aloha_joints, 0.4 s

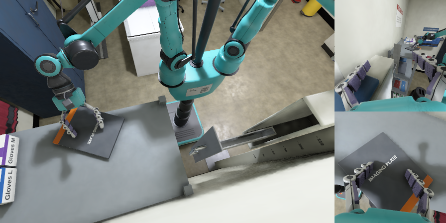R joints 73 11 112 38 83 99, 325 -612 28, 61 6 -79, 10 -99 0, 95. L joints 43 4 106 86 114 103, 437 242 251, 33 -94 -7, -90 -34 26, 116. Torso joints 461. Camera 569 -372 626, -37 13 -92, 26 97 3
[0.758, 0.078, 1.851, 1.495, 1.987, 1.800, 1.00, 1.276, 0.199, 1.963, 0.656, 1.455, 1.727, 0.82, 0.461]

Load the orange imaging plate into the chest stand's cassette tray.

[0.756, 0.077, 1.849, 1.494, 1.985, 1.800, 1.00, 1.304, 0.178, 1.978, 0.621, 1.316, 1.907, 0.81, 0.461]
